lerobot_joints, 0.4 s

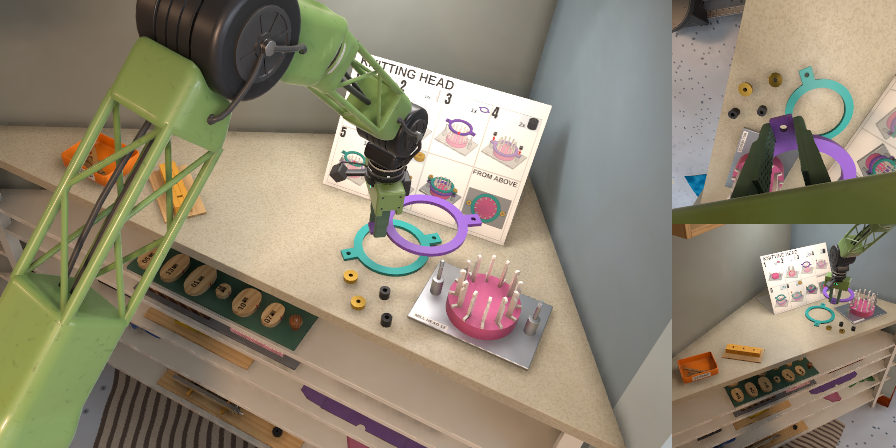R joints -2 40 96 0 43 41, 890 28 129, 0 1 -100, 64 77 0, 25. Torso joints 618. Camera 142 -465 1004, 56 44 -70, 66 -75 5
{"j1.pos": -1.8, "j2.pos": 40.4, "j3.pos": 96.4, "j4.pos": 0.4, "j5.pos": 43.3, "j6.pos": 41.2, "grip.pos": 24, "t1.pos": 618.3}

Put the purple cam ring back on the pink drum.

{"j1.pos": 4.8, "j2.pos": 43.2, "j3.pos": 90.1, "j4.pos": 0.0, "j5.pos": 46.7, "j6.pos": 65.1, "grip.pos": 13, "t1.pos": 618.3}
